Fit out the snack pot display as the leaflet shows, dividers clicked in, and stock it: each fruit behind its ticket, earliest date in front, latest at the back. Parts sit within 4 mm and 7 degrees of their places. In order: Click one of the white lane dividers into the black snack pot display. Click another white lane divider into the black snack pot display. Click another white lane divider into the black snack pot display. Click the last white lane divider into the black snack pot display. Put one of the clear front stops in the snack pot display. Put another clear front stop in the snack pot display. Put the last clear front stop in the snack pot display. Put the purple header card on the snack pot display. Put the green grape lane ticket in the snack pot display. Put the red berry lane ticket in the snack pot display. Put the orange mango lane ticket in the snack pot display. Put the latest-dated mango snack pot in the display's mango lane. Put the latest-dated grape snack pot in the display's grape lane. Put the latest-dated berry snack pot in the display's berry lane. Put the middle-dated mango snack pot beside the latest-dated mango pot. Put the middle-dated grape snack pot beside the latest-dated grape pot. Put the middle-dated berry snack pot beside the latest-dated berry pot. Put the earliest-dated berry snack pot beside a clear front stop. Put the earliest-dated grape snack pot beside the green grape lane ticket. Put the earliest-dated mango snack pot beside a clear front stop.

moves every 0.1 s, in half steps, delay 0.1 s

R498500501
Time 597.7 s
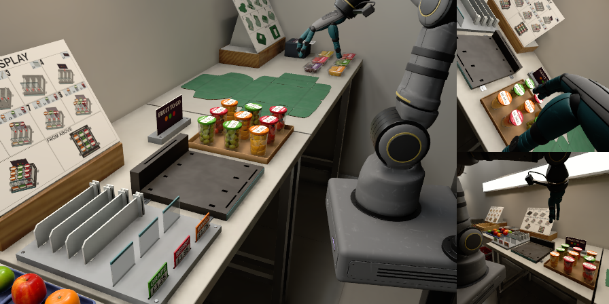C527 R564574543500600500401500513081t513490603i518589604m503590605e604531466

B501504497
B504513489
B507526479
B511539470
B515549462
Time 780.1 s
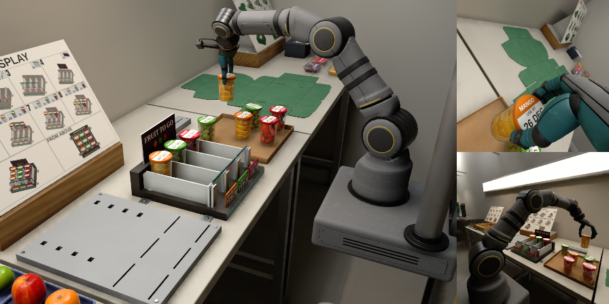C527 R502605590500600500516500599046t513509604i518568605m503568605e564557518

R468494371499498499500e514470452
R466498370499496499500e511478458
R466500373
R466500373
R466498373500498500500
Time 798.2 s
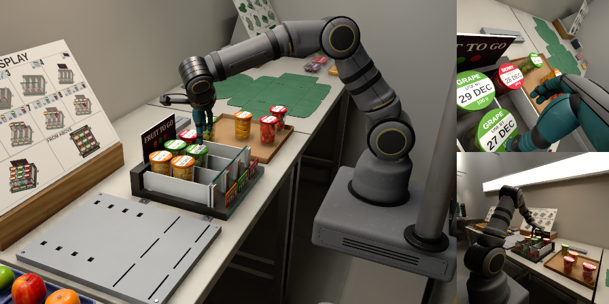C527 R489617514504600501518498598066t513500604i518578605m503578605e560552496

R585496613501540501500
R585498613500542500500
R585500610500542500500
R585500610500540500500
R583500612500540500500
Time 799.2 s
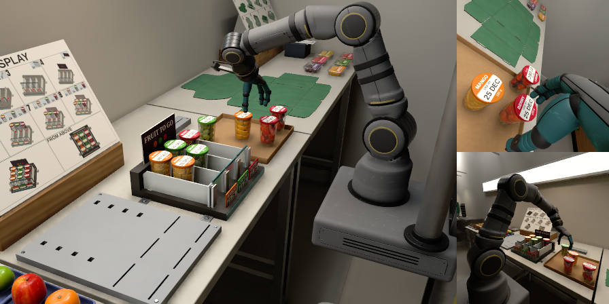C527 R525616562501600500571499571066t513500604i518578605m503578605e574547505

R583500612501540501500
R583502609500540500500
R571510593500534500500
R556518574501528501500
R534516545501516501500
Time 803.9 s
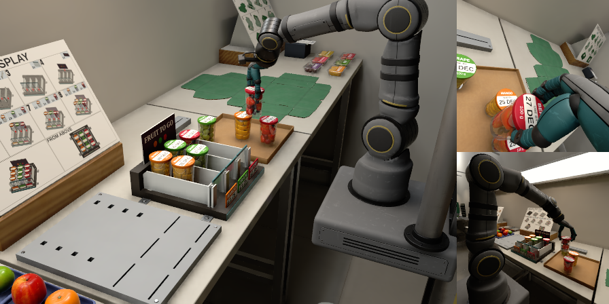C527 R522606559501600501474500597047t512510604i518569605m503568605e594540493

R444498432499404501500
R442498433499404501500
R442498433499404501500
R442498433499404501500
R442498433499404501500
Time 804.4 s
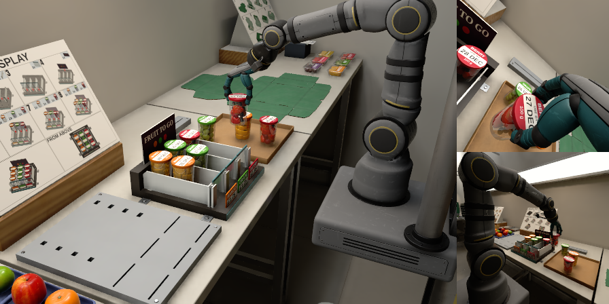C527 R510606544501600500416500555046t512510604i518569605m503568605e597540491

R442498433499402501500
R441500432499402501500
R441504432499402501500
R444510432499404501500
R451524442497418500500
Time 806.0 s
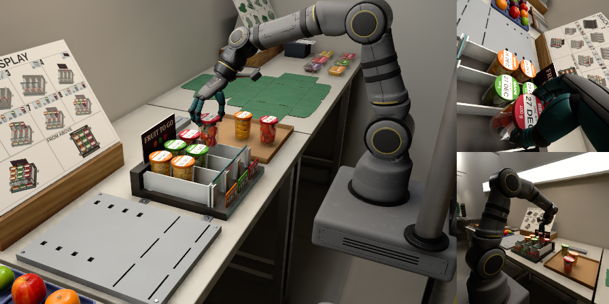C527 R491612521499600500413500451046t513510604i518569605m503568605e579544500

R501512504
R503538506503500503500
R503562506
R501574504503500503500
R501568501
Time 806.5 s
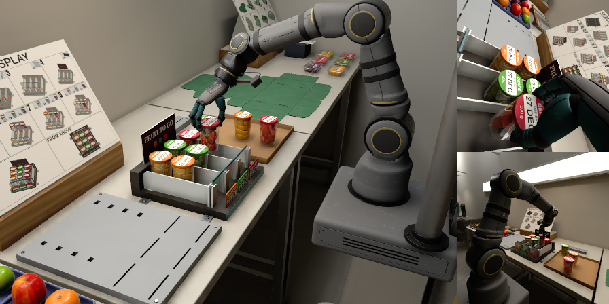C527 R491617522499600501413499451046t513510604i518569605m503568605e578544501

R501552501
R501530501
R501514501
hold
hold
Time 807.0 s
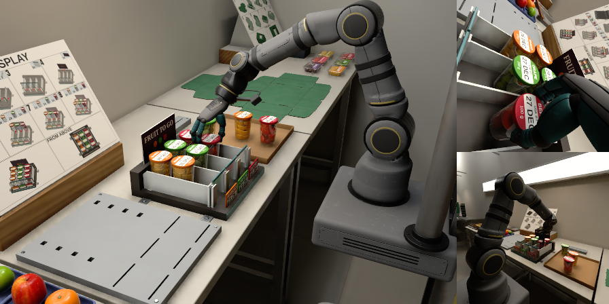C527 R492628522498600502413499451046t513510604i518569605m503568605e575546503

R500502500t500516498i500489499m501494499
Rt500505500i500496500m500498500
Rt500499500i500501500m500501500
Rt500499500i500501500m500501500
Rt500499500i500502500m500502500
Rt500498500i500502500m500503500
Rt500495500i500506500m500506500
R499498501t500493500i500507500m500508500
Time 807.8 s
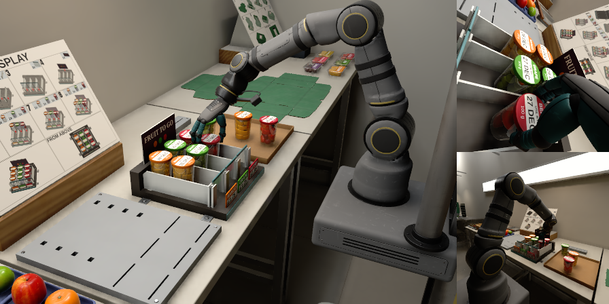C527 R492628522498600502413499451052t513507604i518571605m503571605e575546503

hold
Rt500497500
hold
R501498501
R501496501
Rm501500500
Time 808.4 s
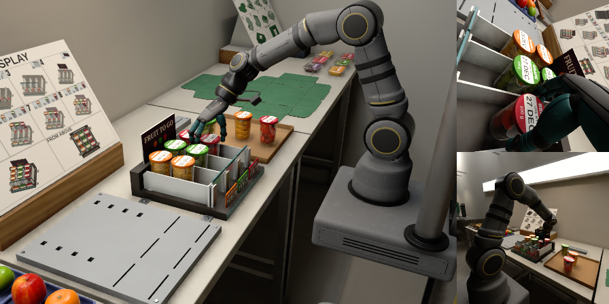C527 R492628522498600502413499451066t513500604i518578605m503578605e575546503

hold
R499498501
hold
hold
R504468504
R511436511
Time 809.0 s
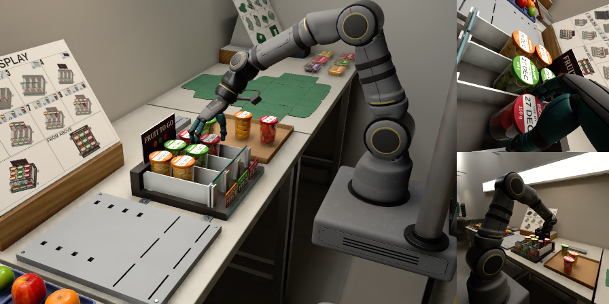C527 R492627522498600502413499451066t513500604i518578605m504578605e575546503

R532418533500498500500
R555424555500496500500
R575448578499494499500
R588474588499494499500
R593492594499494496500
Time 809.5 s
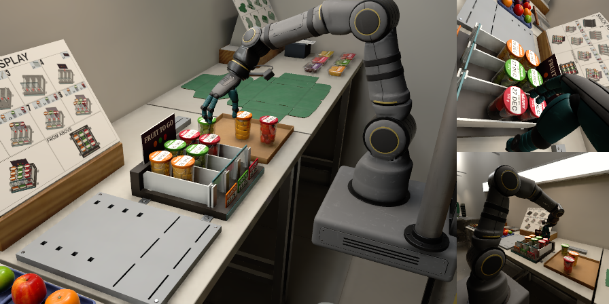C527 R501613532498600501414499449066t513500604i518578605m504578605e582543501

R596498596500494497500
R595500598500494497500
R595500598500494497500
R595506598499494496500
R592512592499494496500
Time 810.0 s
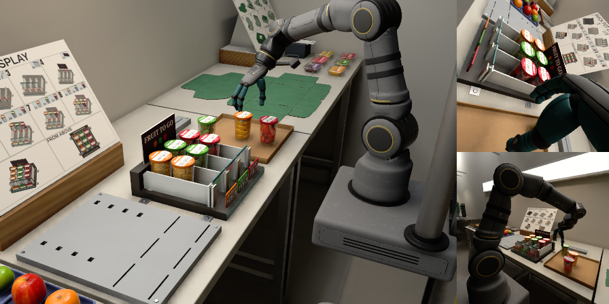C527 R522613553499600501416500445066t513500604i518578605m504578605e584544506

R575528575
R552540552499496499500
R528536528
hold
hold
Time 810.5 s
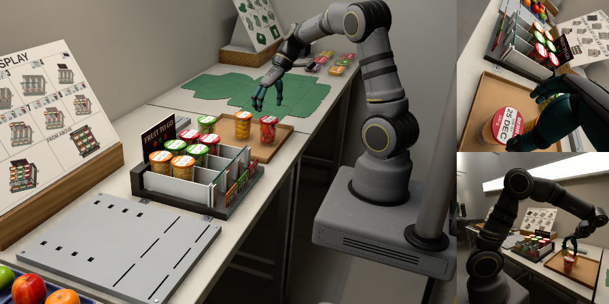C527 R535619566500600500418500443066t513500604i518578605m504578605e582547514

hold
R499500501
R499504501
R499526501
R500552500t500504500i500497500m500497500
R500564500t500506500i500495500m500495500
R500560500t500506500
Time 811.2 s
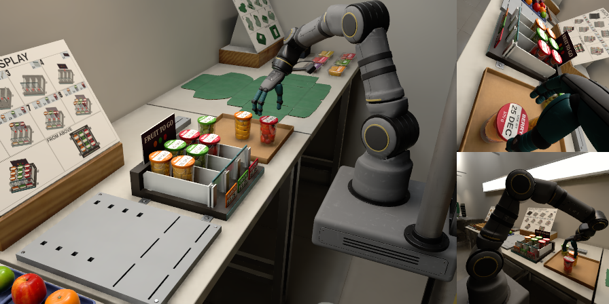C527 R535623566500600500418500443065t513501604i518578605m504578605e581548516

R500540500t500506500i500495500m500495500
R500522500t500501500i500495500m500495500
R500510500i500495500m500495500
Ri499500500m500495500
Ri500501500m500495500
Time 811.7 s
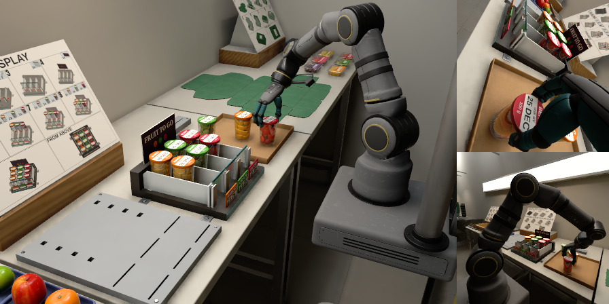C527 R535631566500600500418500443052t513506604i518570605m504570605e579549518

Rt500502500i500499500m499500500
Rt500510500i500494500m500498499
Rt501518499i500489499m500496499
R499500501t501522497i500486498m500492498
hold
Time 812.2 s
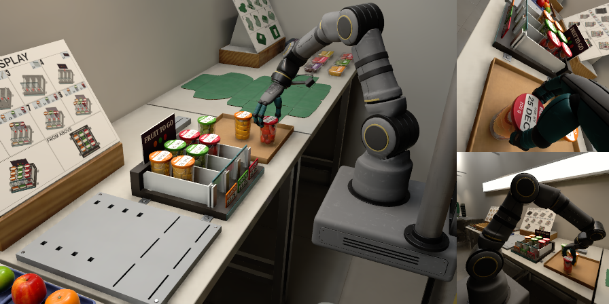C527 R535632566500600500418500443048t513508604i518569605m503568605e579549518

Rt501521497i499485498m500491498
R500494500
R500466500
R500432500
R497398494
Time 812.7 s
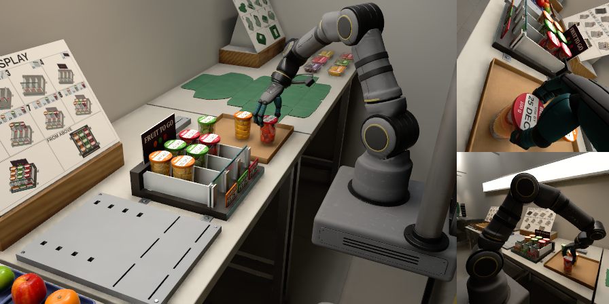C527 R535630566500600500418500443046t513509604i517568605m503567605e580549518

R492380486
R479380465500498500500
R465394439500494500500
R449426412500490500500
R439456397500488500500
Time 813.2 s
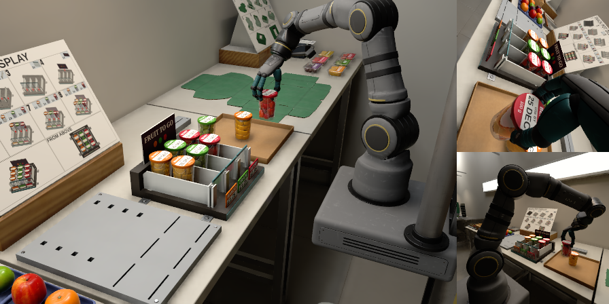C527 R532607561500600500419501442046t513509604i517568605m503567605e584544509

R432480387500488500500
R430492384500488500500
R430496381500488500500
R431500382499488501500
R432514384499488501500
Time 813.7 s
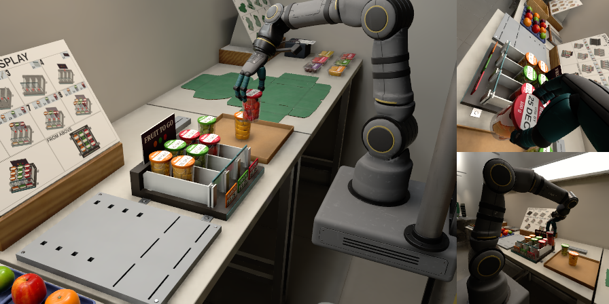C527 R518601537501600501424501435046t513509604i517568605m503567605e588542500

R437528394499488501500
R453550419
R472562452500494500500
R487550479
hold
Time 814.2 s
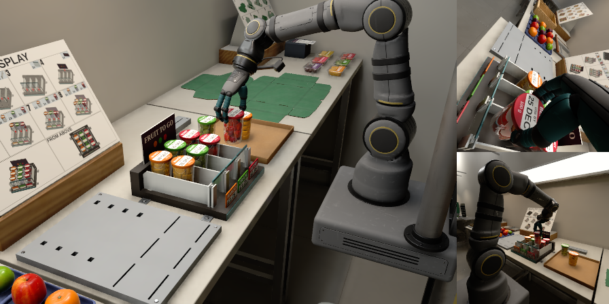C527 R506609516501600501429501429046t513509604i517568605m503567605e587542497

hold
hold
Rt500521497
hold
hold
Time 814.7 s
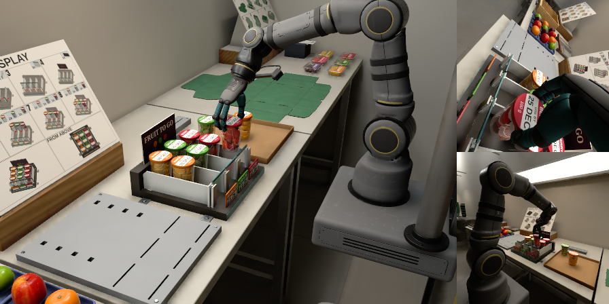C527 R506612515500600501430501429046t512509604i517568605m503567605e586542498

hold
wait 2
R501526504496500501500
R501552504
R500572506496500501500
R500574503
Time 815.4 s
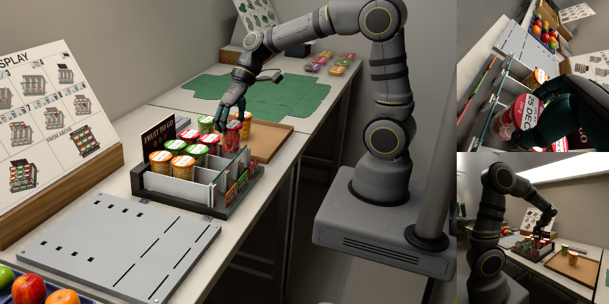C527 R506616516500600500430500429046t512509604i517568605m503567605e585542499

R500560503
R501542501
R500522500
R500508500
hold
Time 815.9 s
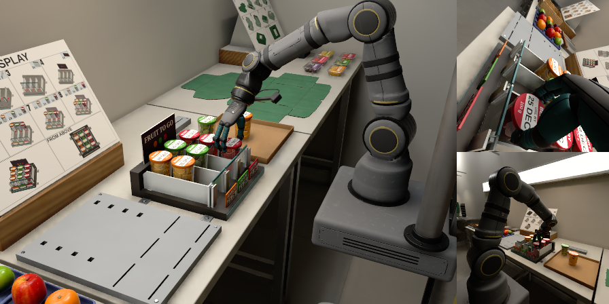C527 R506628516499600499430499429046t512509604i517568605m503567605e580544501

hold
R499500501
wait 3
Rt501513499i500491499m501495500
Rt500502500i500499500m500499500
R500502500t500499500i500501500m500501500
Rt500499500i500502500m500501500
Rt500499500i500502500m500502500
Rt500498500i500502500m500503500
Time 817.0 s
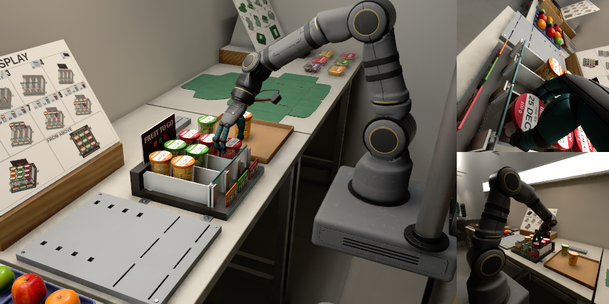C527 R506628516499600499430499429051t512506604i518570605m503569605e580544501

Rt500493500i500507500m500508500
Rt501493500i500507500m500508500
Rt501496500
hold
R501498501
R501496501
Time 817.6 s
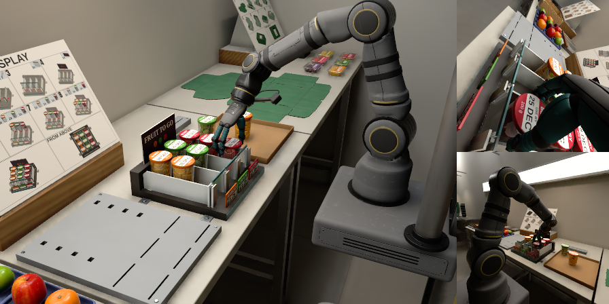C527 R506628516499600499430499429065t513500604i518578605m503578605e580544501

R500494503
R499496501
hold
hold
hold
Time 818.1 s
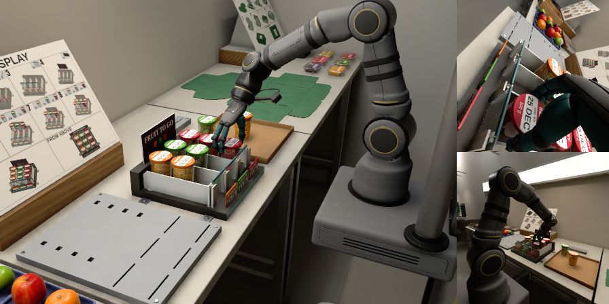C527 R506627516499600499430499429065t513500604i518578605m503578605e581543501

R497468508i500501500m500501500
R494438520
R484420549500502500500
R473426581500504500500
R463450607500506500500
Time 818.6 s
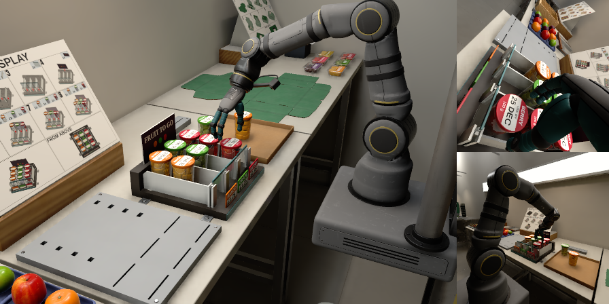C527 R504618521499600499429499429066t513500604i518579605m503579605e582543501

R457472622500506500500
R456490626500506500500
R455498630501506499500
R455504630501506499500
R457512624503506500500
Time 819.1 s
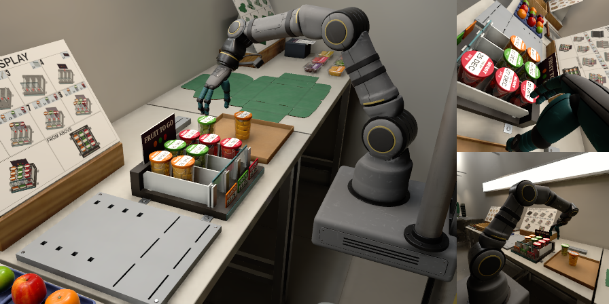C527 R495612547500600499427500432066t513500604i518579605m503579605e570551513

R466528602501506501500
R476542572
R486536540
hold
hold
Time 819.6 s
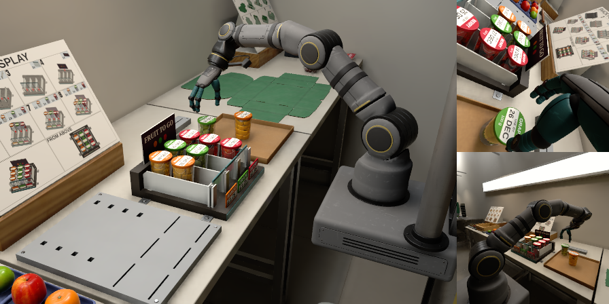C527 R489619564500600499425500434066t513500604i518579605m503579605e560567527

hold
R500500500
R500504500
R499526501501504499500
R499550501503506500500t500504500i500497500m500497500
R500564500t500506500i500495500m500495500
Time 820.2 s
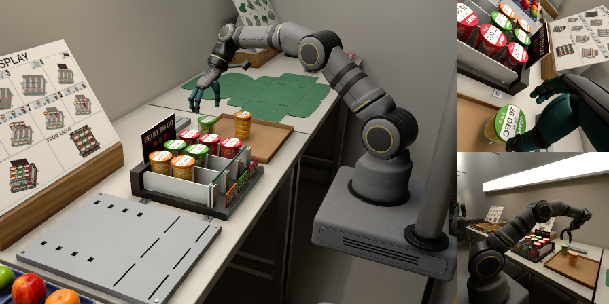C527 R488620564500600500424500435066t513500604i518579605m503579605e560567527

R500560500500504500500t500506500i500495500
R500542500t500505500i500495500m500495500
R500522500t500501500i500495500m500495500
R500508500i500495500m500495500
R500504500t500499500i500495500m500495500
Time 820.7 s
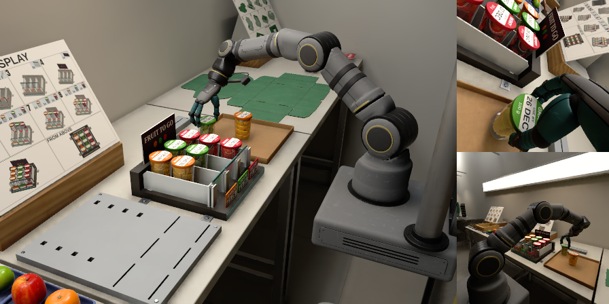C527 R488631564500600500422500437053t513506604i518572605m503572605e559568528

Ri500501500m500495500
Ri500501500m500495500
Rt500504500i500498500m500499500
Rt500513499i500492499m500498499
Rt501521498i500487498m500495498
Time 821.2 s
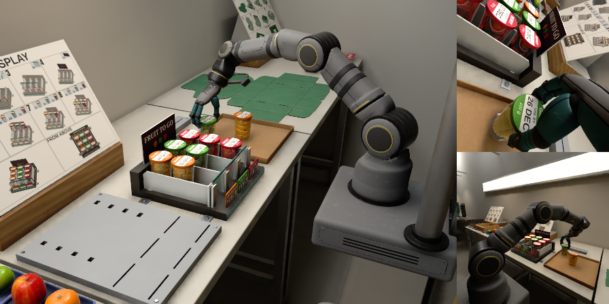C527 R488632564500600500422500437050t513505604i518569605m503567605e559568528

Rt501522497i500487498m501493498
Rt501522497i499485498m501491498
R500494500
R500468500
R500434500
R501400496
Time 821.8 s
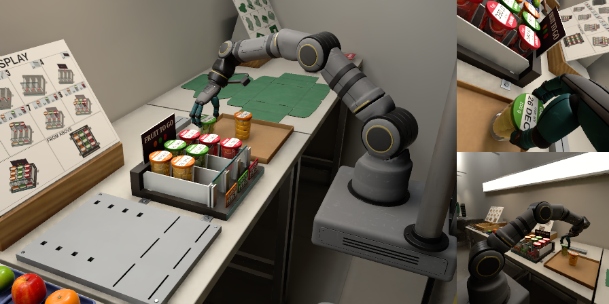C527 R488631564500600500422500437046t513508604i518567605m504567605e559568528

R504382487
R507382465500498500500
R510392439500496500500
R513420408500494500500
R516450388500494500500
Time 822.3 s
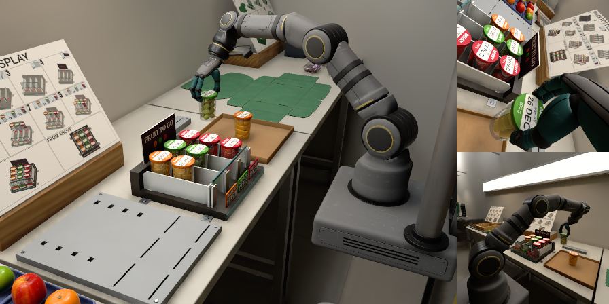C527 R489608559500600500423500436046t512508604i518567605m504567605e563561523

R519476374500494500500
R520490370500494500500
R520496370499494499500
R520498370499494499500
R520498370499494499500
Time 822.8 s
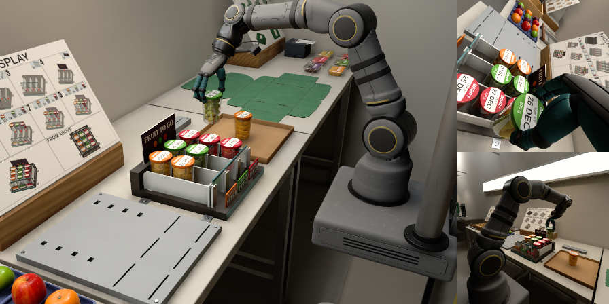C527 R493601533500600501426500433046t512508604i518567605m504567605e574547507

R521502371500494500500
R520514376500492500500
R517532384
R513550414499496499500
R507560448
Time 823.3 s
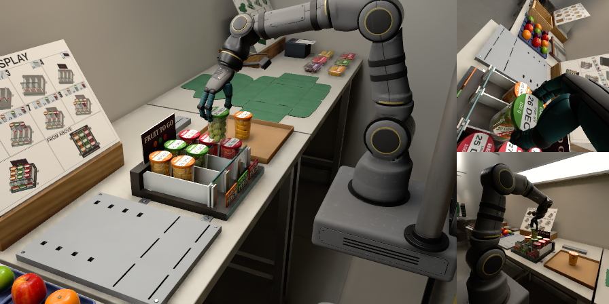C527 R497604506500600501429501430046t512508604i518567605m504567605e584542496

R504546479t502522497m500492499
hold
hold
hold
hold
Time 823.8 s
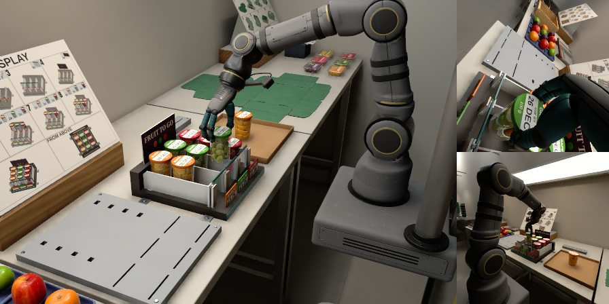C527 R498612499500600501429501429046t513508604i518567605m503566605e585542495

R499526504500498503500
R497554506500498506500
R499574504
R500576503
R500562503
R500542503
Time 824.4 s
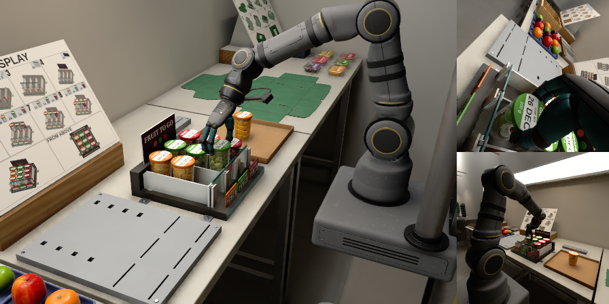C527 R498623499498600501430499429046t513508604i518567605m503566605e582543497

R500522503
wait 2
R500504500500500500500
hold
R499500501
hold
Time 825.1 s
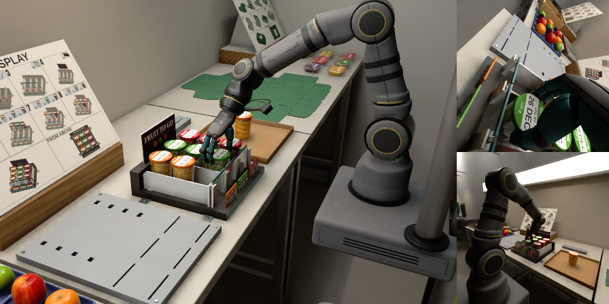C527 R498628499497600501430499429046t513508604i518567605m503566605e580543498

hold
hold
R499500501
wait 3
Rt501521497i500486498
R501502501t500510499i500493499m500496499
Rt500499500i499500500m500501500
R503504500i500501500
Rt500499500i500502500m500502500
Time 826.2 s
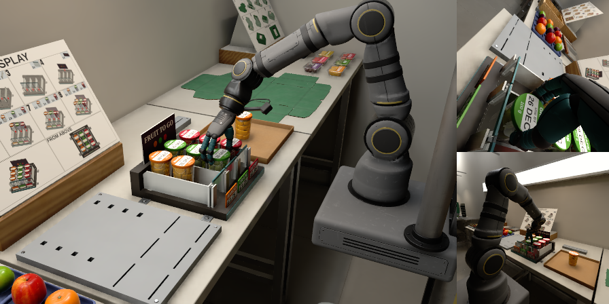C527 R497628499497600501430499429049t513506604i518568605m503567605e580543498

Rt500499500i500502500m500502500
Rt500497500i500503500m500503500
Rt500492500i500508500m500510500
Rt500495500m500509500
hold
